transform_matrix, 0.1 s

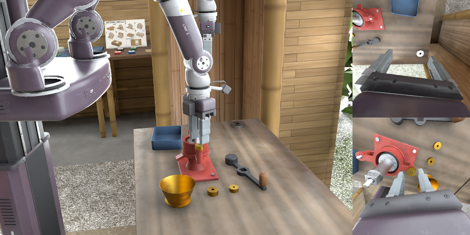R 426 -18 144, -1 0 -100, 63 -78 -1, 37. L 454 320 318, 0 0 -100, 0 100 0, 94. Base. Camera 453 -956 552, -9 93 -35, 100 8 -5
right matrix: 0.778 0.628 -0.010 0.426 0.629 -0.778 0.001 -0.018 -0.007 -0.007 -1.000 0.144; gripper: 0.037
left matrix: -1.000 0.000 -0.004 0.454 0.000 1.000 0.004 0.320 0.004 0.004 -1.000 0.318; gripper: 0.094
base: 0.000 0.000 0.000

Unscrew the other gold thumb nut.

right matrix: 0.795 0.607 -0.005 0.426 0.607 -0.795 0.001 -0.018 -0.003 -0.004 -1.000 0.127
left matrix: -1.000 0.000 -0.004 0.454 0.000 1.000 0.004 0.321 0.004 0.004 -1.000 0.318
